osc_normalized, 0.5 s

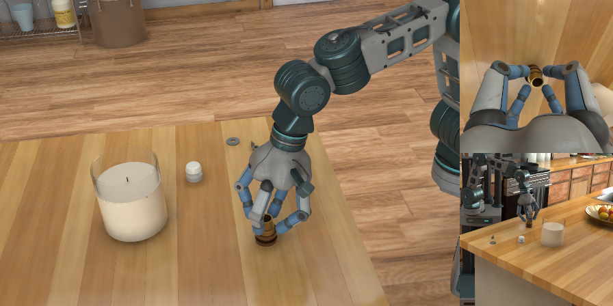R 440 368 54, 13 21 -97, 97 17 17, 40, tips 0 -30 157, 29 0 157, 0 29 158, -29 0 157. Camera -2 940 720, 55 -60 -58, -77 -64 -6

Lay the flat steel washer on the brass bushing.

[0.153, -0.129, 0.204, 0.004, -0.262, -0.015, 0.50, 0.000, 0.000, 0.000, 0.000, 0.000, 0.000, 0.000, 0.000, 0.000, 0.000, 0.000, 0.000]
